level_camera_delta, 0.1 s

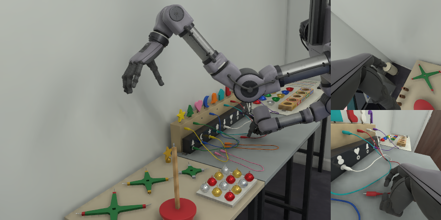R 395 785 1727, -37 89 26, 61 2 80, 7, tips 16 31 108, 22 62 110, 5 44 74, -11 40 66, -27 38 59. L -86 309 1104, 5 99 -9, 90 -1 44, 96, tips 15 12 123, 26 -105 124, 5 -106 125, -16 -106 122, -40 -102 103. Base. Camera 806, -2 34 94, 100 6 0

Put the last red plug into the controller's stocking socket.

R493507504500500500501t500499500i500501499m500500500r500500500l500500500 B500500500
